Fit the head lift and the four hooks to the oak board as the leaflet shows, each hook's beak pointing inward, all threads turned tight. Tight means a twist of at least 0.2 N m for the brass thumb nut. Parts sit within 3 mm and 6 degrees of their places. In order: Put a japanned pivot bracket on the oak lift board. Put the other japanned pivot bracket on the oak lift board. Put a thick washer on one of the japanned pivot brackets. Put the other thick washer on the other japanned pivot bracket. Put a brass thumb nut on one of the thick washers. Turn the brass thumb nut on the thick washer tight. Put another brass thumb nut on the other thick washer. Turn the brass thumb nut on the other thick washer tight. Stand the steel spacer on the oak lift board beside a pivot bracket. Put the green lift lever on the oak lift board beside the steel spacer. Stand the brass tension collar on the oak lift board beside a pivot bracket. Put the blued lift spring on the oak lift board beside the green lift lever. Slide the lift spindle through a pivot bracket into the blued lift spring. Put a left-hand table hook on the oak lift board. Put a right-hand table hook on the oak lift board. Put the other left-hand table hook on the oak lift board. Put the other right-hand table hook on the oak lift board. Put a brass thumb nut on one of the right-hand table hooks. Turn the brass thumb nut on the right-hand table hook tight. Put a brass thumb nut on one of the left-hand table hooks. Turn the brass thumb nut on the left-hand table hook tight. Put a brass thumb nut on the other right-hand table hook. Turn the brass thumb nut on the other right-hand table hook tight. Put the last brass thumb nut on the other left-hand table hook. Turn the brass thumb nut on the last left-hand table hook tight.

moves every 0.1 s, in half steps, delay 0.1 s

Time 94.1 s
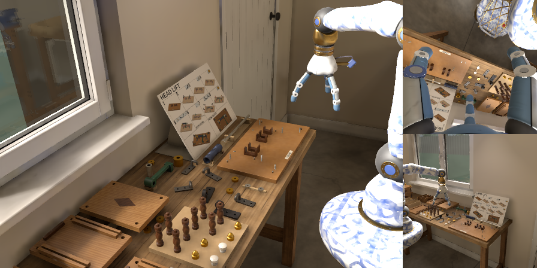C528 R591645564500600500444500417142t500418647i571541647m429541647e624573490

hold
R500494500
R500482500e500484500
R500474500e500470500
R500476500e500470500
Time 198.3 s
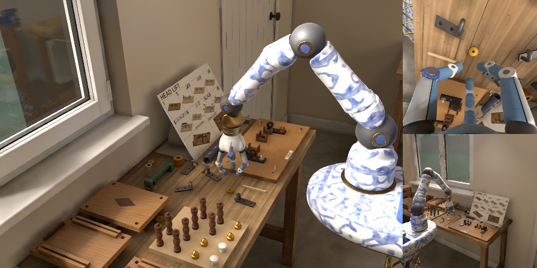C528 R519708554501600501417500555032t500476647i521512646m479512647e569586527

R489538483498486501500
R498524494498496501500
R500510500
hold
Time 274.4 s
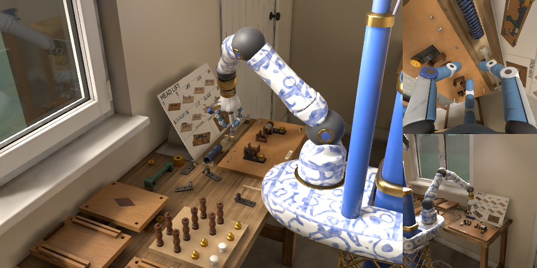C528 R520697621508599515487486598038t500473647i524514647m477513646e531591546

R396500435489458499500
R396500435490458501500
R396500435490458501500
R396500435490458501500e476520481
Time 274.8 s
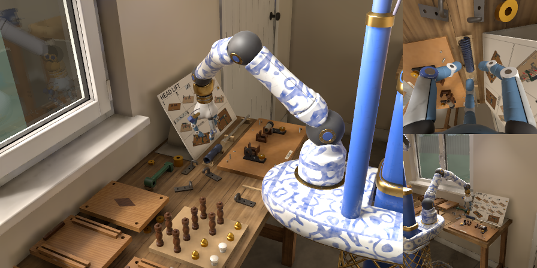C528 R497697606505599510456494590038t500473647i524514647m477513646e528592540

R398500437493458501500
R396500435491458502500
R396500438491458502500
R400504440493460504500
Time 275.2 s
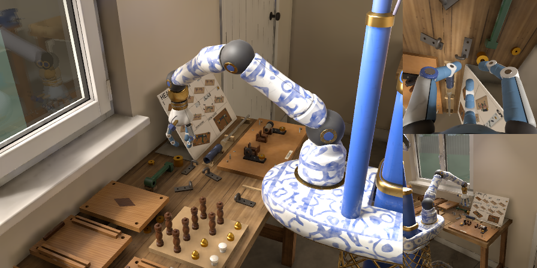C528 R474697592503600504430499571038t500473647i524514647m477513646e523597536

R408518444494464505500
R421532452495468504500
R443544467495476504500
R465550480497486503500
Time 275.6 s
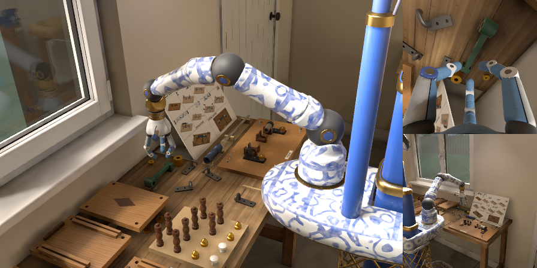C528 R456701581502600501415501552038t500473647i524514647m477513646e516606536

R485540492498494501500
R495526497
R500512500
hold
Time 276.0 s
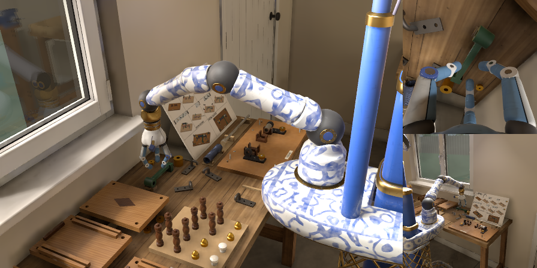C528 R451710577501600500411501546038t500473647i524514647m477513646e513613537

hold
hold
R501506502
R498516501
R498528501
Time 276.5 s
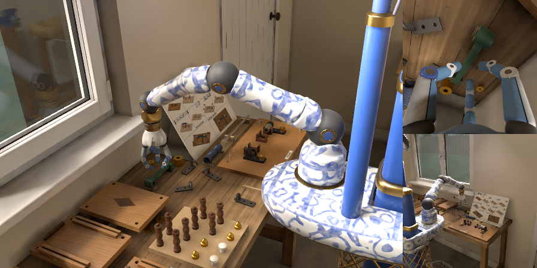C528 R451711578501600500411501546038t500473647i524514647m477513646e513613538

R500536500
R500532500
R500522500
R500510500
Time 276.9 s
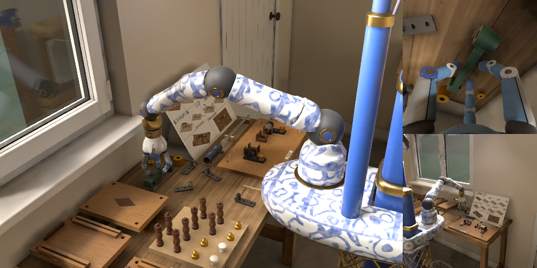C528 R451718578501600500411501546038t500473647i524514647m477513646e511617538

hold
R500500500
Rt500506500i495497500m504498500
hold
Rt500506500i495497500m504498500
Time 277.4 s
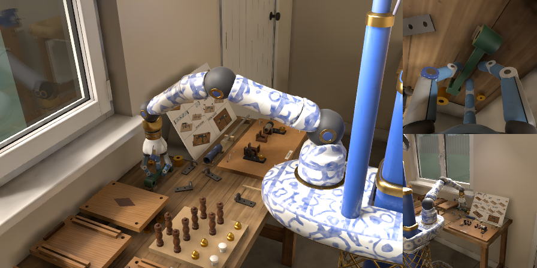C528 R451719578501600500411501546033t500476647i522512647m478512646e511617538

Rt500501500i495497500m504498500
Ri495497500m504498500
Rt500500499i495497500m504498500
Ri495497500m504498500
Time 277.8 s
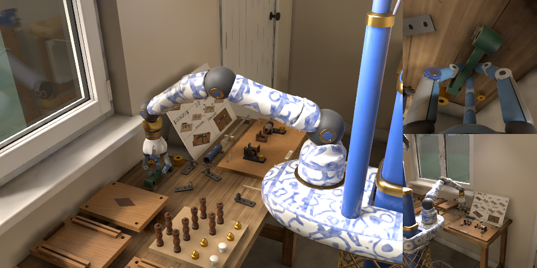C528 R451719578501600500411501546025t500477647i516509647m483510647e511617538

Ri495497499m504498500
Ri495497500m504497500
Ri495497500m504497500
Ri495497500m504497500
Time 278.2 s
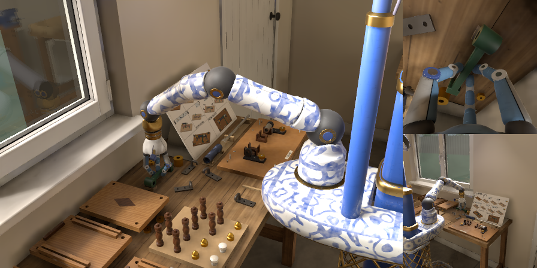C528 R451719578501600500411501546018t500477647i511507647m487508647e511617538

Ri494496499m501500500
Rt500505498i493495496m506497497
Rt500515493i482488486m517489488
Rt500524487i474482476m526483478
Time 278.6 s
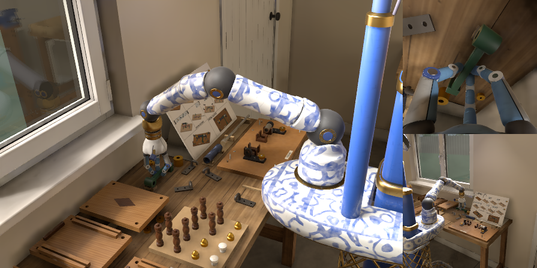C528 R451719578501600500411501546011t500477646i506506647m491506646e511617539

Rt500527485i473481474m526483477
Ri474482476m526484477
Ri475482477
hold
Ri475481477
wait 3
R500494500e499500493
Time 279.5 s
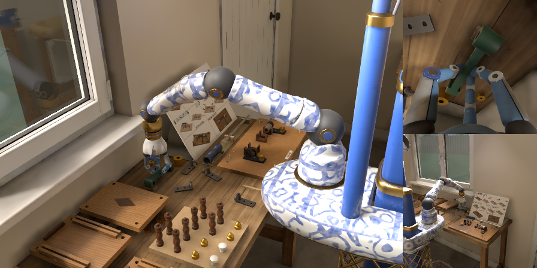C528 R451719578501600500411501546007t500479646i504505645m494505644e511617539

hold
Ri476480477
hold
R502496499
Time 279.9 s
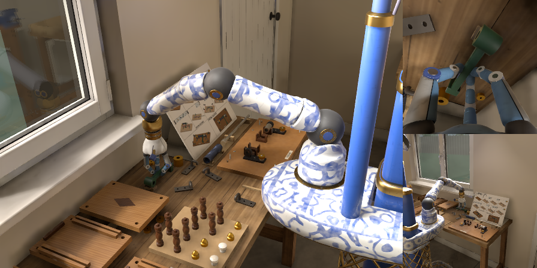C528 R451719578501600500411501546007t500479646i504505645m494505644e510618538

R502494499i473482475
R500488500
R501476502
R508456504500502500500
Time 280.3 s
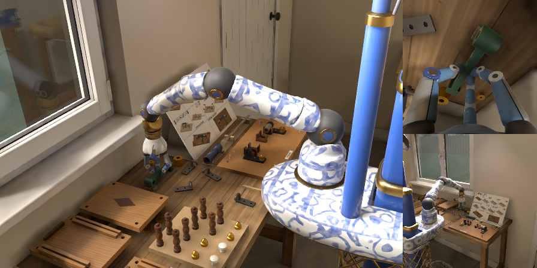C528 R451718578501600500411501546007t500479646i504505645m494505644e511617538

R518436506500506500500t500525487
R538432518500514500500
R563442528500522500500
R589460541499532498500
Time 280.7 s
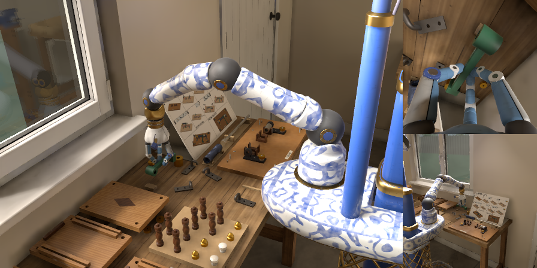C528 R455707580500600500414500551007t500479646i504505645m494505644e515609537

R606478549499540498500
R615492553499542498500e536458506
R619496555500542497500
R619496555500544497500
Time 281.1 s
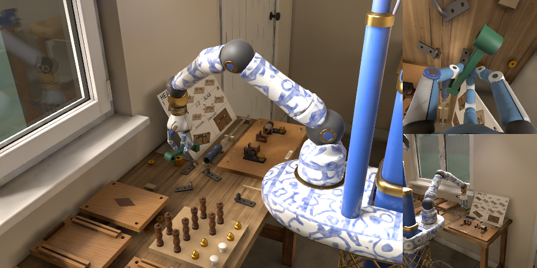C528 R477702590500600499431500573007t500479646i504505645m494505644e524597538

R620496556500544500500
R620498556500544500500
R617498556500544497500
R617496556500544497500
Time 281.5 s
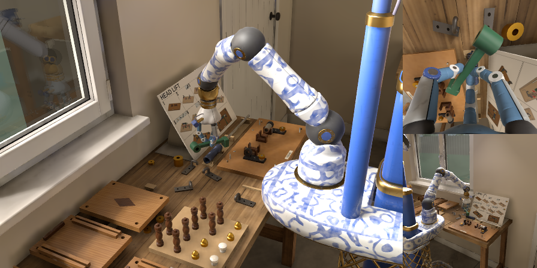C528 R504702602499600500459500591007t500479646i504505645m494505644e532590543

R620496556500544497500e520494533
R619496555499544498500
R619498555499544498500
R620498556500544497500
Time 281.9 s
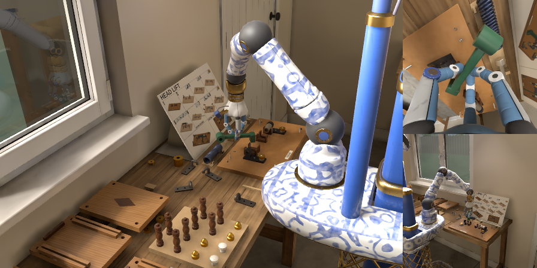C528 R530702614499600499492501600007t500479646i504505645m494505644e538588552

R619496555500542497500
R616496554502542499500
R615500553502542499500
R600504544500536497500e517524554
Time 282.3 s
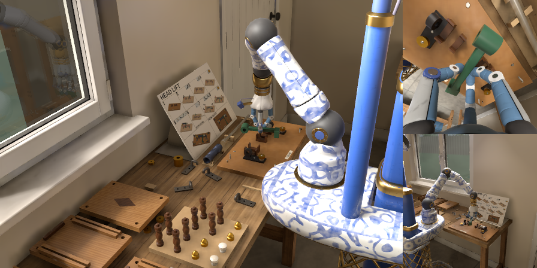C528 R556702627500600500525501597007t500479646i504505645m494505644e543589563

R575510534500528500500e510526546
R545512520500518500500e509520532
R523510512502508499500t500525486
hold
